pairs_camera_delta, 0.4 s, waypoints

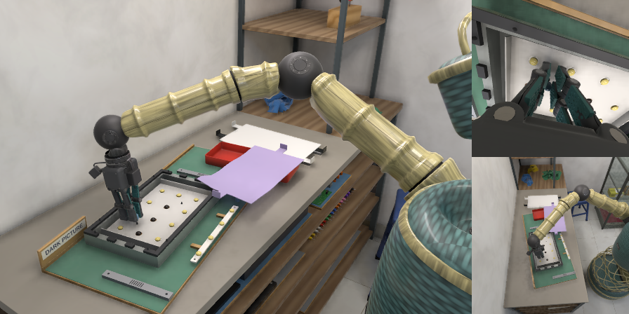R -281 149 1200, 11 91 40, 41 -41 82, 11. Camera 741, 1 -89 -46

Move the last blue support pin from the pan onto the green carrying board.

position x=+9 y=-21 z=-24 rotation rx=+0.3 ry=-0.2 rz=+0.4 grip=-11
